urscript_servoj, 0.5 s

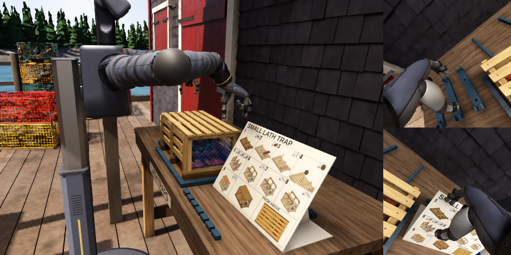R joints 113 73 -108 127 66 -67 59, 488 -285 304, 1 1 -100, 100 1 1, 70, tips 15 4 124, 23 90 125, 6 89 125, -10 40 66, -22 39 60. L joints 111 76 -106 124 67 -67 55, 494 307 304, 1 0 -100, -100 -1 -1, 70, tips 15 -4 124, 24 -89 125, 7 -89 125, -10 -40 66, -21 -39 59. Torso joints 820. Base. Camera -2 -1225 545, 31 91 -27, 95 -32 2
servoj([1.9689, 1.2764, -1.8850, 2.2102, 1.1572, -1.1701, 1.0270]) # right
rq_move(69) # right
set_thumb([0.015, 0.004, 0.124]) # right
set_index([0.023, 0.090, 0.125]) # right
set_middle([0.006, 0.089, 0.125]) # right
set_ring([-0.010, 0.040, 0.066]) # right
set_little([-0.022, 0.039, 0.060]) # right
servoj([1.9321, 1.3188, -1.8444, 2.1709, 1.1662, -1.1642, 0.9541]) # left
rq_move(68) # left
set_thumb([0.015, -0.004, 0.124]) # left
set_index([0.024, -0.089, 0.125]) # left
set_middle([0.007, -0.089, 0.125]) # left
set_ring([-0.010, -0.040, 0.066]) # left
set_little([-0.021, -0.039, 0.059]) # left
set_torso([0.820])
set_base([0.000, 0.000, 0.0000])

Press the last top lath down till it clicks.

servoj([1.9843, 1.3254, -1.8661, 2.1747, 1.2054, -1.1840, 0.9313]) # right
rq_move(70) # right
set_thumb([0.015, 0.005, 0.124]) # right
set_ring([-0.010, 0.040, 0.065]) # right
set_little([-0.021, 0.039, 0.059]) # right
servoj([1.9438, 1.3890, -1.8243, 2.1585, 1.2117, -1.1627, 0.8502]) # left
rq_move(69) # left
set_base([0.000, 0.000, -0.0001])
